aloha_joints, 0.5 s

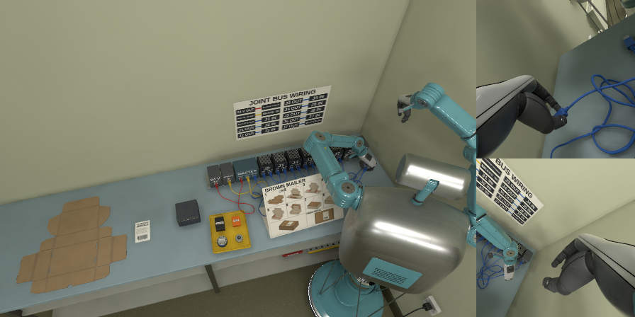R joints 153 -13 -84 49 107 -98 41, 373 108 608, 6 -15 -99, 92 39 0, 14, tips 15 26 124, 15 67 126, 7 43 74. L joints 97 41 -115 94 124 -37 -75, 481 129 103, 21 -4 -98, 19 98 0, 4, tips 15 -33 124, 16 -58 125, 7 -45 62. Torso joints 353. Base. Camera -715 355 1492, 57 27 -78, 38 -93 -5
[1.701, 0.723, -2.013, 1.643, 2.163, -0.649, -1.304, 0.04, 0.015, -0.033, 0.124, 0.016, -0.058, 0.125, 0.007, -0.045, 0.062, 2.672, -0.220, -1.465, 0.850, 1.875, -1.711, 0.718, 0.15, 0.015, 0.026, 0.124, 0.015, 0.067, 0.126, 0.007, 0.043, 0.074, 0.353, 0.000, 0.000, 0.000]

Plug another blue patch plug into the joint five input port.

[1.895, 0.719, -2.282, 1.780, 1.559, -0.324, -0.239, 0.00, 0.017, -0.049, 0.118, 0.019, -0.042, 0.118, 0.007, -0.045, 0.063, 2.672, -0.220, -1.465, 0.850, 1.874, -1.711, 0.718, 0.15, 0.015, 0.026, 0.124, 0.015, 0.067, 0.126, 0.006, 0.044, 0.074, 0.353, 0.000, 0.000, 0.000]
